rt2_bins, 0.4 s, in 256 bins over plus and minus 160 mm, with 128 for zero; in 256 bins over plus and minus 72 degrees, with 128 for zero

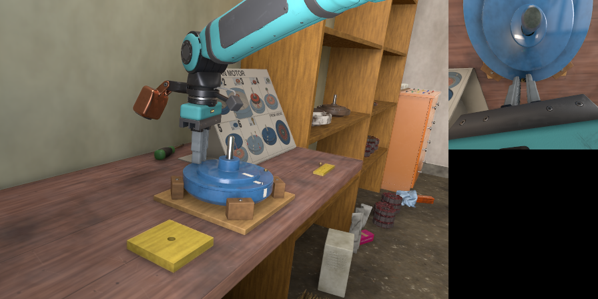R 634 -250 75, 1 0 -100, -18 98 -1, 13. Camera 182 353 297, 52 -81 -26, -83 -55 7

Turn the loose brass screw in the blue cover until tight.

0 128 128 128 128 129 205 225
